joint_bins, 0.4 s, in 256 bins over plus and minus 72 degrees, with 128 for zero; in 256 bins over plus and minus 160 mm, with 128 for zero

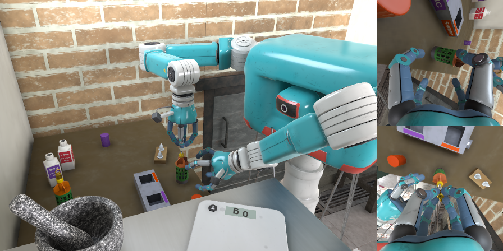R joints 75 58 -61 122 89 -95 -145, 388 -197 142, 2 -1 -100, -73 -69 -1, 8, tips 0 -10 123, 11 0 123, 0 12 124, -11 0 123. L joints 103 15 -116 109 -9 -37 -14, 367 -143 57, 30 -79 -54, 79 -11 60, 80, tips 0 47 123, 46 0 123, 0 -46 123, -46 0 123. Torso joints 370. Base. Camera 850 390 587, -57 -68 -46, -77 64 0

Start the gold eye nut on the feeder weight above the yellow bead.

126 127 126 126 125 129 127 0 128 128 128 128 128 128 128 128 128 128 128 128 127 120 130 114 131 135 128 163 128 128 128 128 128 128 128 128 128 128 128 128 128 128 128 128
